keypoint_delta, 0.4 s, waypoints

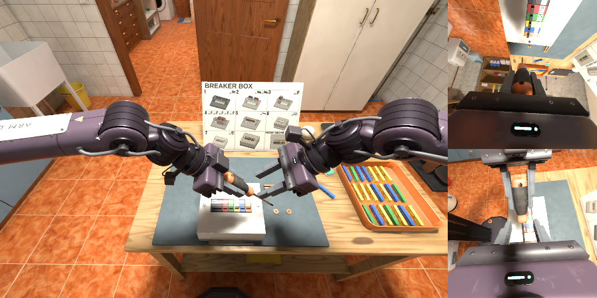R 95 400 246, -67 74 1, 1 -1 100, 46. L 36 408 247, 72 70 -2, 1 1 100, 33. Base. Camera 647, 0 74 67, 100 0 0

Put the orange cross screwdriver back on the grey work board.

R491510499 L500500500500499468500500532 B500500500
